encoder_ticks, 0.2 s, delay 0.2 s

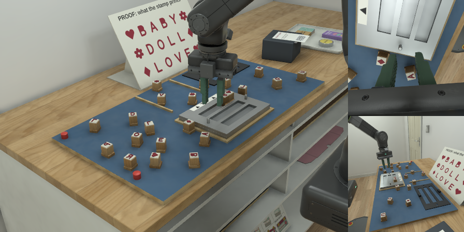R joints -17 26 104 -1 49 92, 451 52 102, 0 -1 -100, -96 -27 0, 28. Torso joints 459. Camera -111 864 604, 57 -67 -48, -77 -63 -4
1850,2348,3233,2041,2610,3094,28,459

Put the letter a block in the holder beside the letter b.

1738,2348,3251,2051,2592,3083,28,459
